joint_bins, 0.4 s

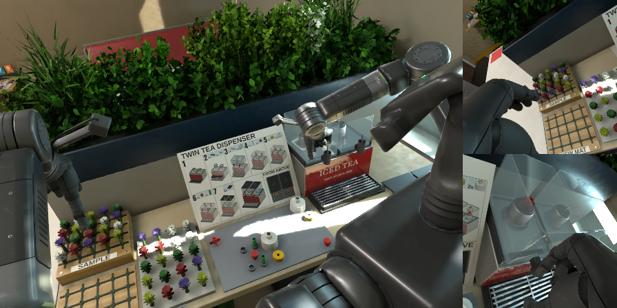R joints 119 31 -122 106 77 -91 127, 488 -214 1057, 2 -4 -100, 56 -83 5, 17, tips 15 24 124, 15 69 125, 6 44 74, -10 40 66, -21 39 60. L joints 10 114 22 94 110 -81 12, 378 464 1313, 0 0 -100, -100 0 0, 96, tips 15 12 123, 21 -106 124, 4 -106 125, -13 -107 122, -28 -104 102. Torso joints 344. Base. Camera -143 393 1670, 74 -36 -56, -51 -85 -13

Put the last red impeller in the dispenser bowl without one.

114 99 135 120 112 150 109 46 128 128 128 128 128 128 128 128 128 128 128 128 128 128 128 128 128 128 128 128 128 128 255 128 128 128 128 128 128 128 128 128 128 128 128 128 128 128 128 128 128 128
